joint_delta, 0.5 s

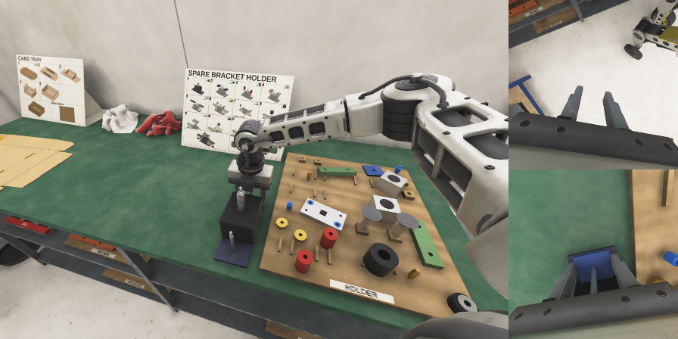R joints 93 32 -112 89 -87 69 91, 480 -151 822, 0 0 -100, -57 -82 0, 58. L joints 86 100 -74 120 -84 100 -45, 291 435 978, 0 0 -100, -92 -40 0, 36. Torso joints 374. Base. Head -20 40. Camera 120 -29 1256, 72 -26 -65, -34 -94 0

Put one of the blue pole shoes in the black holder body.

R500500500500500500500514 B500500500
